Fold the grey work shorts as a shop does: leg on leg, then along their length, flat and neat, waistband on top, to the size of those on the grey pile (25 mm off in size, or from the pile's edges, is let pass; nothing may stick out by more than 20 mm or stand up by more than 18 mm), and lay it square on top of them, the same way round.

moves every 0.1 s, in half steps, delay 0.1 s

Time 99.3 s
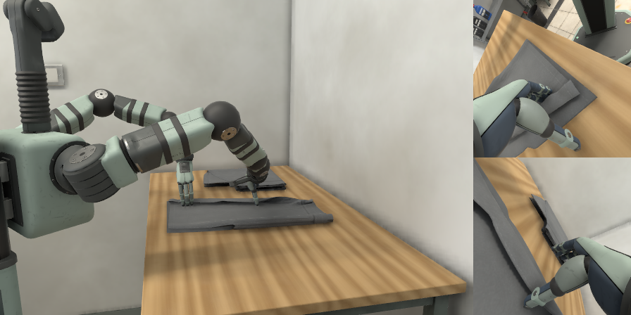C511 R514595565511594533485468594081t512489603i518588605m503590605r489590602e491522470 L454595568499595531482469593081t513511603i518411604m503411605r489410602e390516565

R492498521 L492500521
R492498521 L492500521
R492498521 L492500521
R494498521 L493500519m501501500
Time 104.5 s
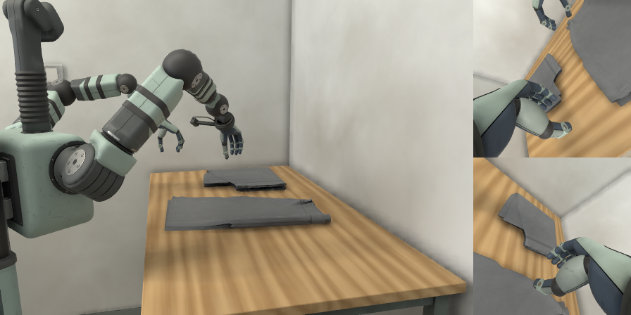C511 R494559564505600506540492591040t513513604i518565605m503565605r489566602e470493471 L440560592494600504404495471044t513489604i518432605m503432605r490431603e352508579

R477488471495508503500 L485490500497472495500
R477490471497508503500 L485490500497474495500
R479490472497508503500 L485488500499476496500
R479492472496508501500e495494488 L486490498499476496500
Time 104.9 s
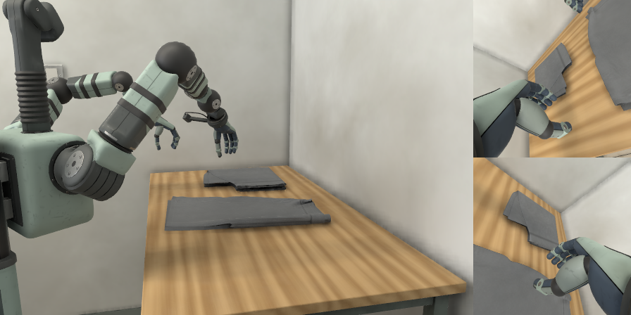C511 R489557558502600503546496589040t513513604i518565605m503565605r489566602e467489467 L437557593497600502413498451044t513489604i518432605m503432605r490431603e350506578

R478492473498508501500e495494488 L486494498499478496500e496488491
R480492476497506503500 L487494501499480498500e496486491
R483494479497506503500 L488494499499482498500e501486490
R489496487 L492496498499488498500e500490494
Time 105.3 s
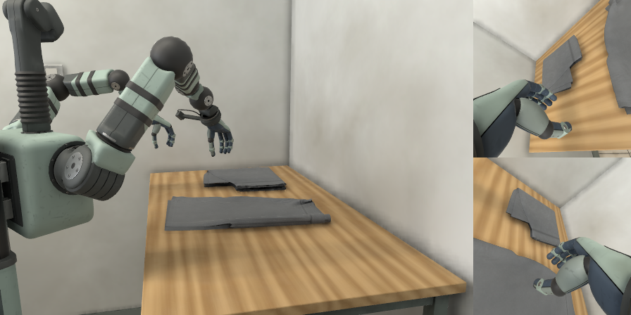C511 R484555553501600501551499586040t513513604i518565605m503565605r489566602e465487463 L434556593499600500423500437044t513489604i518432605m503432605r490431603e349504576

hold
hold
hold
hold
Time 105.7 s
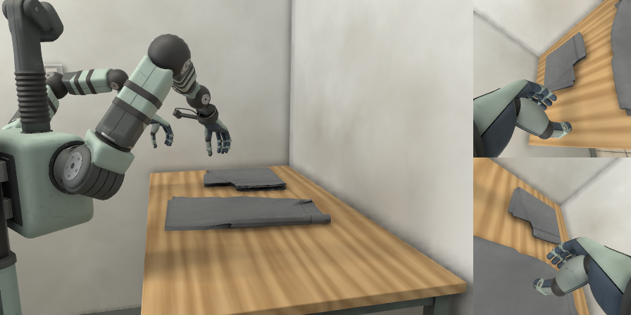C511 R483555551500600500553500585040t513513604i518565605m503565605r489566602e465486462 L433555593501600500426500433044t513489604i518432605m503432605r490431603e349502575

hold
L499498496
hold
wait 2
B501501497
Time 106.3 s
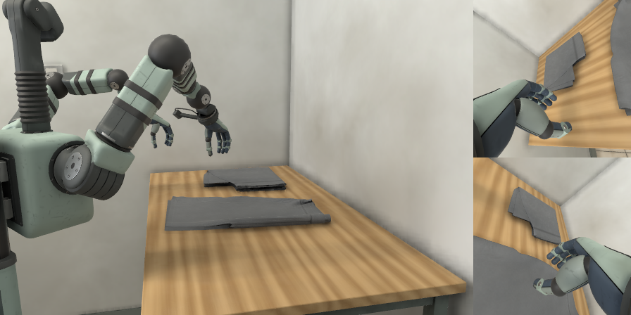C511 R483555551500600500553500585040t513513604i518565605m503565605r489566602e465486462 L433555593500600500426500433044t513489604i518432605m503432605r490431603e349502575

B503503489
B506506477
B510509465
B513511455
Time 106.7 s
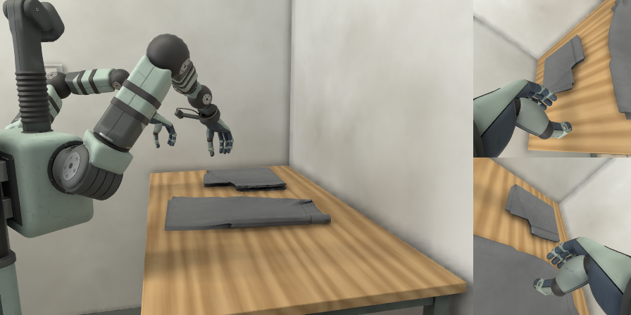C511 R486555549500600500556500583040t513513604i518565605m503565605r489566602e464486461 L437555592501600500424500435044t513489604i518432605m503432605r490431603e352502578

B516513445
B519515437
B521517431
B521518427
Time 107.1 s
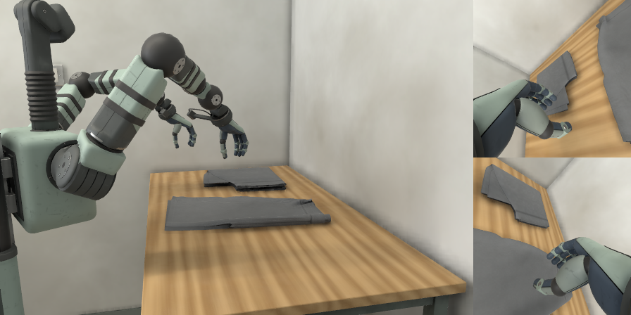C511 R498555538500600500568500573040t513513604i518565605m503565605r489566602e462486455 L457555589500600499414500449044t513489604i518432605m503432605r490431603e371502589

B522518424
B523518423
B522518425
B521517429
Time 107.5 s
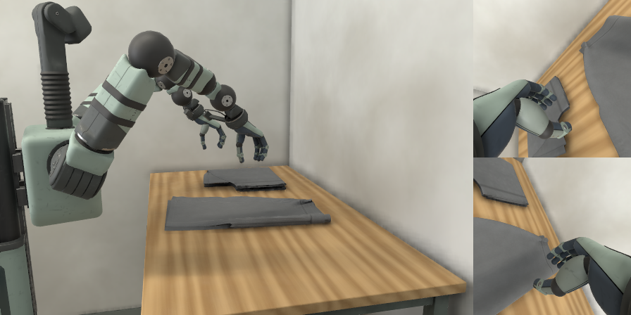C511 R511555521500600500583500555040t513513604i518565605m503565605r489566602e457486447 L483555579500600499405500470044t513489604i518432605m503432605r490431603e399502598

B519516434
R497498497 B517514441
B515512449
B512510459
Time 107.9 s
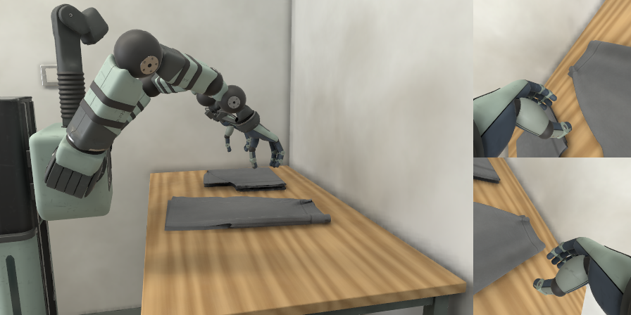C511 R519555502500600500593500537040t513513604i518565605m503565605r489566602e452486442 L504556565500600499401500490044t513489604i518432605m503432605r490431603e425502601

B508508470
B505505482
hold
L496498499
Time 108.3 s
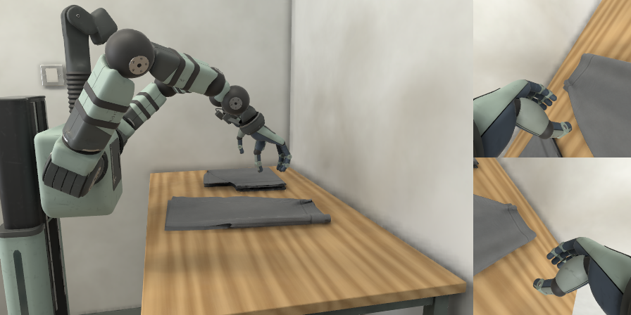C511 R522555493500600500596500528040t513513604i518565605m503565605r489566602e449486439 L513556557500600499400500499044t513489604i518432605m503432605r490431603e438502601

hold
hold
hold
R506502502 L520508495498500499500
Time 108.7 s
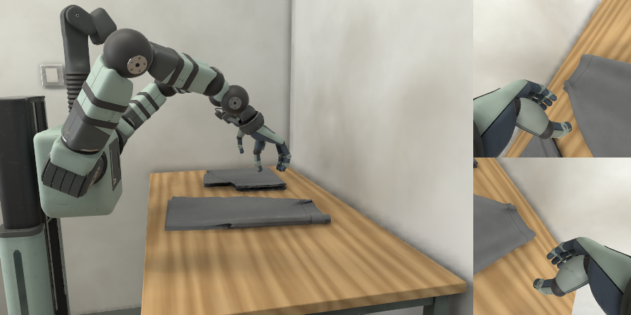C511 R522555493500600500596500528040t513513604i518565605m503565605r489566602e449486439 L512555557500600499400500499044t513489604i518432605m503432605r490431603e438502601

R512506503502500501500 L542518489496502499500
R516510502 L558528484496502499500
R518510501 L567532483494502498500
R518510503502498499500 L574534480492502498500
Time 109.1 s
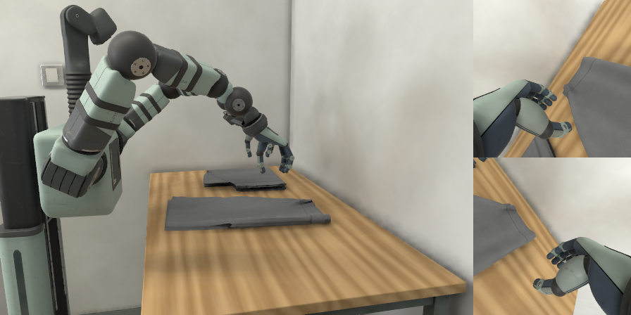C511 R524556494499600501596500528040t513513604i518565605m503565605r489566602e451487440 L521559555500600497400500500044t513489604i518432605m503432605r490431603e443504597

R517508505504498499500 L578538479492502498500
R521510506 L580540478492502498500
R524512504502500501500 L582544478490504497500
R523514506504498501500 L579546482490504497500
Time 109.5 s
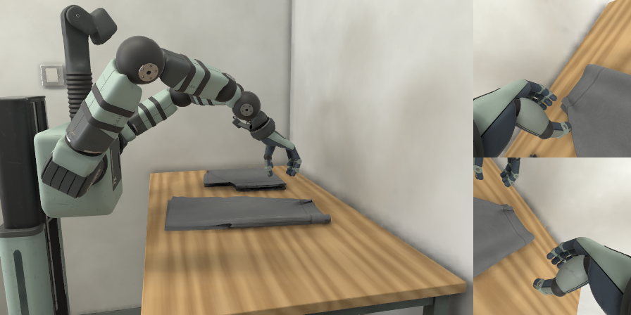C511 R529559495499600503596500529040t513513604i518565605m503565605r489566602e454489441 L538567551501600492400501502044t513489604i518432605m503432605r490431603e454511588

R525512507 L575546483491502495500
R525514507502500501500 L564544484491502495500
R525514509504500499500 L553544489490504497500
R527514509504498499500 L541542494490502497500
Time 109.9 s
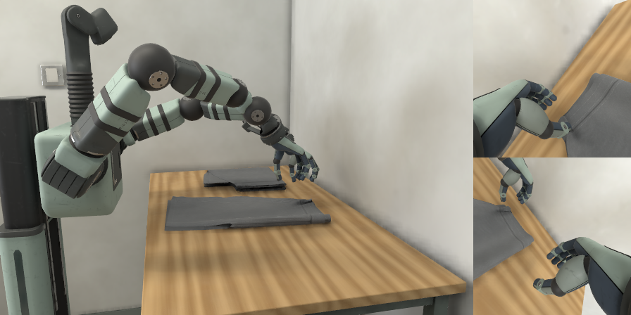C511 R535562496498600505596500529040t513513604i518565605m503565605r489566602e459493444 L555578547503599485400503505044t513489604i518432605m503432605r490431603e463523576

R529514508504498499500 L532540498493502496500
R528516510504498501500 L523538498
R528516510504500501500 L516536500498500499500
R528516512504500499500 L511530499
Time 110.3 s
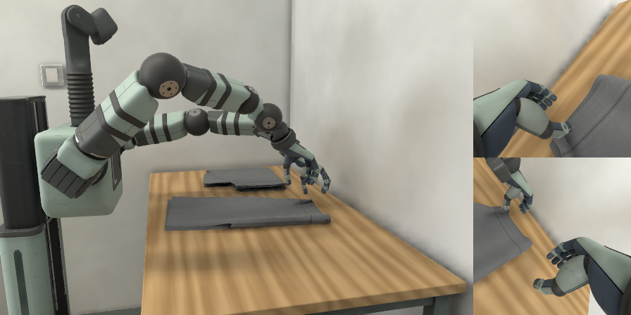C511 R542566498498600508595499531040t513513604i518565605m503565605r489566602e464497446 L564587546504598480400505507044t513489604i518432605m503432605r490431603e467534567

R528516512504498499500 L506526500
R526514511504498499500 L504522501
R526514513506498502500 L499520502
R523516514506498502500 L496516501
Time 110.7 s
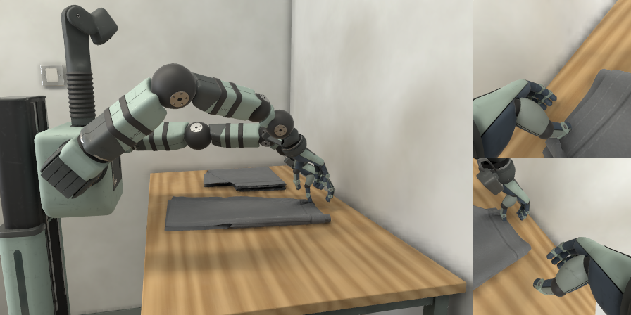C511 R549570501498599511595498531040t513513604i518565605m503565605r489566602e468502449 L567593545504598480400505507044t513489604i518432605m503432605r490431603e468544558

R521516514504498499500 L493512502e502506507
R521514514504500499500 L492506508e497494518
R519512513506500500500 L490500514
R517512515506498502500 L490498520
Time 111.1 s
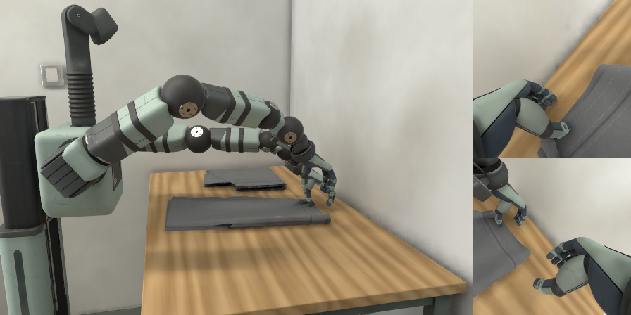C511 R554573504497599515595498532040t513513604i518565605m503565605r489566602e472508452 L567596546504598480400505507044t513489604i518432605m503432605r490431603e468545559

R515512514504498501500 L489498520
R511514513504498499500 L489500520
R509512513504498499500 L490498522
R509510515 L490498520
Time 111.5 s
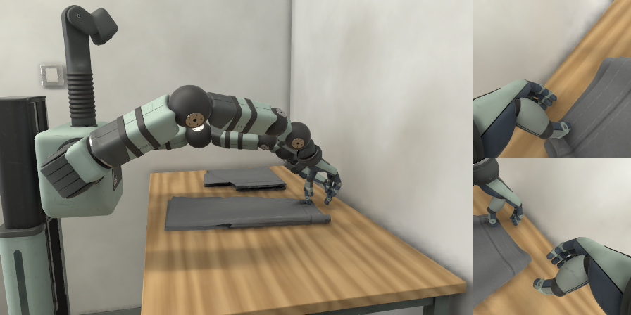C511 R558577507496598519594497534040t513513604i518565605m503565605r489566602e475513455 L566596550504598480400505507044t513489604i518432605m503432605r490431603e468542564

R506510516 L490498520
R506510516 L488500522
R505510514 L488498522
R504510516 L490498520
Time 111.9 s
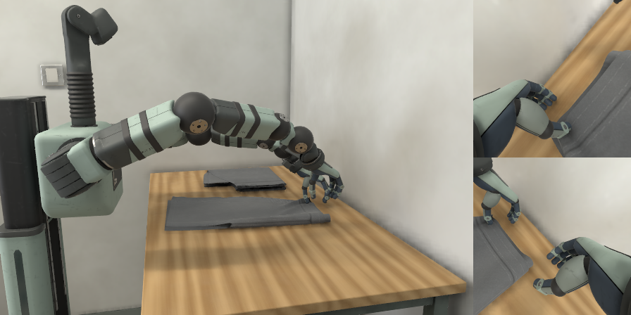C511 R560579510496598520594497534040t513513604i518565605m503565605r489566602e477517458 L566596555504598480400505507044t513489604i518432605m503432605r490431603e468541569

R504508516 L490498520t499501500
R504508518 L490500520
R504506516 L490498520
R502506515 L491500516
